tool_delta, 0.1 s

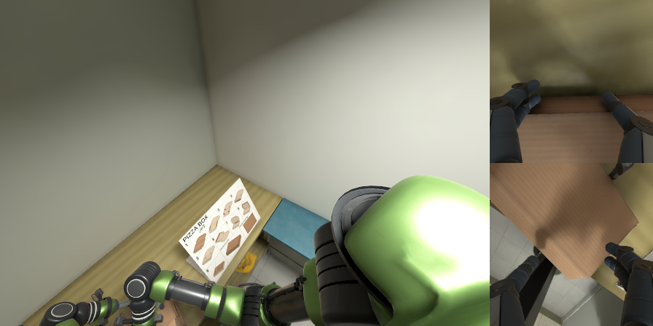R -301 812 80, -9 99 -5, -13 4 99, 101, tips 0 -59 146, 12 58 146, -12 58 147. L -503 934 127, 0 100 1, 81 -1 59, 94, tips 0 56 145, 12 -54 147, -12 -55 146. Base. Head -33 41. Camera 1832, 0 66 75, 100 0 0

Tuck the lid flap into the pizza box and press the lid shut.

R500500500500500500499t500501500i500500501m500500500 L499500500500500500501t500500500i500500500m500501501 B500500500
